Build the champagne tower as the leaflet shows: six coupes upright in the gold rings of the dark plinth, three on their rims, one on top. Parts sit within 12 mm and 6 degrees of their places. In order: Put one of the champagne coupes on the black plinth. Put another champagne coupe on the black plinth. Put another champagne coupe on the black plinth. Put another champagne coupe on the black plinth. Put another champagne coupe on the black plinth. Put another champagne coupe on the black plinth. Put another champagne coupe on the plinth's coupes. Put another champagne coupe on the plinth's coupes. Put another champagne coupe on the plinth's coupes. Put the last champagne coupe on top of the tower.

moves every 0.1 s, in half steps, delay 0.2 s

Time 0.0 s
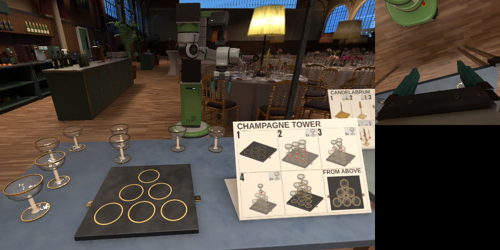C522 R552570546500600500600500495094e584524620

hold
B502497501
B508489504
B516479507
B523469510
B529462514
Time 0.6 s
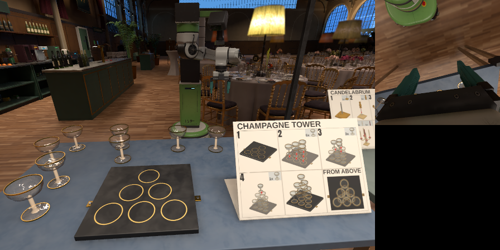C522 R548570543500600500600500497094e579524618

B533456516
B536452517
B537451517
B535453516
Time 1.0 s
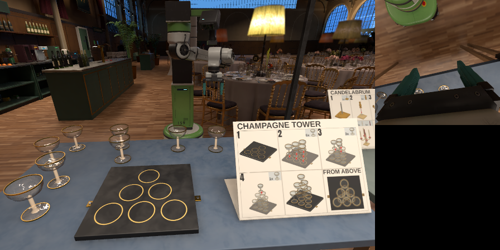C522 R534570531500600500600500501094e562524608

B532457515
B528463513
B522471510
B514481506
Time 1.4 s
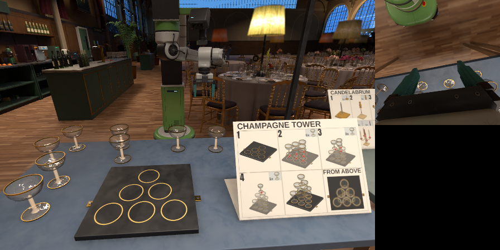C522 R521570519500600500600500506094e546524597

hold
hold
hold
hold
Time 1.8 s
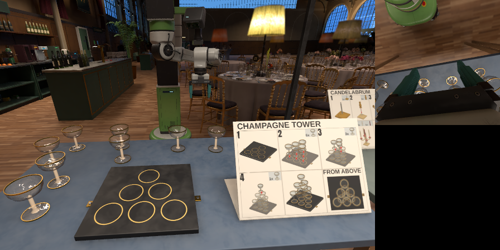C522 R518570516500600500600500507094e541524594

hold
hold
R501500497 B500500500
R506502489497506497500
R516504474494518491500
